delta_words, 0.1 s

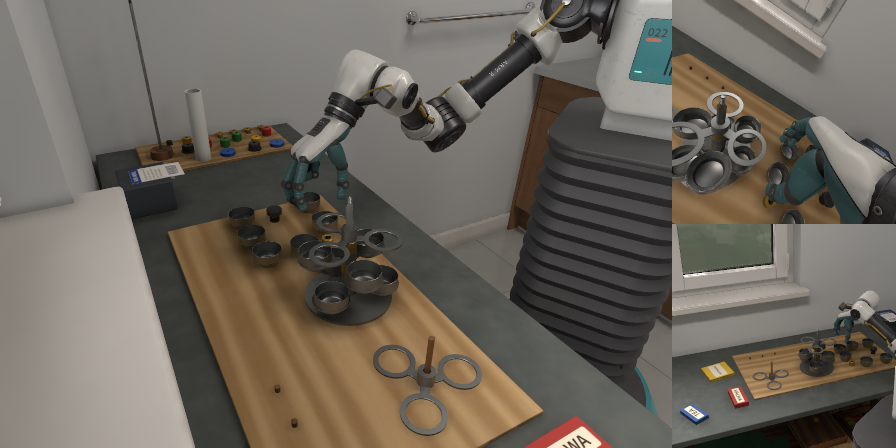R -28 392 730, 7 99 -15, -88 -1 -47, 64, tips 15 7 124, 24 87 126, 6 86 125, -10 41 65, -22 40 58. Base. Camera 1320, 0 52 85, 100 0 0

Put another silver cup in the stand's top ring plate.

R left 6 down 25 away 48 tipaway 5 cw 3 tipleft 2 open 1t500500500i500501500m500500500r500500501l501500501 B500500500
